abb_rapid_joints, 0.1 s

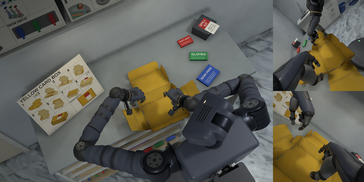R joints 42 31 -80 129 4 -89 82, 406 -23 984, 11 12 -99, 99 9 13, 47, tips 15 4 124, 15 89 126, 6 43 74, -9 40 66, -21 39 59. L joints 72 50 -87 104 -82 56 135, 469 135 1013, 3 6 -100, 1 100 6, 12, tips 15 -28 124, 16 -66 125, 6 -43 74, -10 -40 66, -21 -39 59. Torso joints 829. Base. Camera -132 301 2530, 40 -11 -91, -45 -89 -9
T_ROB_R: MoveAbsJ [41.7,31.1,-80.1,129.3,4.1,-89.5,82.1], vmax, fine, tool0;
T_ROB_R: g_MoveTo 47.3;
T_ROB_R: Set_thumb [15.0,4.1,124.4];
T_ROB_R: Set_index [15.1,89.3,125.8];
T_ROB_R: Set_middle [6.1,43.5,74.0];
T_ROB_R: Set_ring [-9.5,39.9,66.1];
T_ROB_R: Set_little [-21.1,38.6,59.2];
T_ROB_L: MoveAbsJ [71.6,50.3,-86.5,104.2,-82.2,55.6,135.4], vmax, fine, tool0;
T_ROB_L: g_MoveTo 11.9;
T_ROB_L: Set_thumb [15.2,-27.7,123.7];
T_ROB_L: Set_index [15.6,-65.8,125.0];
T_ROB_L: Set_middle [5.9,-43.3,74.0];
T_ROB_L: Set_ring [-9.6,-40.0,65.9];
T_ROB_L: Set_little [-21.1,-38.9,59.4];
Set_torso [829.1];
Set_base [0.0,0.0,0.0];

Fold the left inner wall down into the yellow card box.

T_ROB_R: MoveAbsJ [40.1,24.0,-83.3,129.9,-5.4,-103.4,85.3], vmax, fine, tool0;
T_ROB_R: Set_thumb [15.0,3.8,124.4];
T_ROB_R: Set_index [15.1,89.5,125.8];
T_ROB_R: Set_middle [6.1,43.5,74.1];
T_ROB_R: Set_ring [-9.5,40.0,65.4];
T_ROB_R: Set_little [-20.9,38.6,59.2];
T_ROB_L: MoveAbsJ [73.7,43.4,-88.2,97.5,-83.0,61.5,132.1], vmax, fine, tool0;
T_ROB_L: g_MoveTo 12.1;
T_ROB_L: Set_thumb [15.2,-26.7,124.7];
T_ROB_L: Set_index [15.6,-66.8,126.0];
T_ROB_L: Set_middle [5.9,-43.4,74.2];
T_ROB_L: Set_ring [-9.6,-40.0,66.0];
T_ROB_L: Set_little [-21.0,-38.9,59.7];
Set_base [0.1,0.0,0.0];
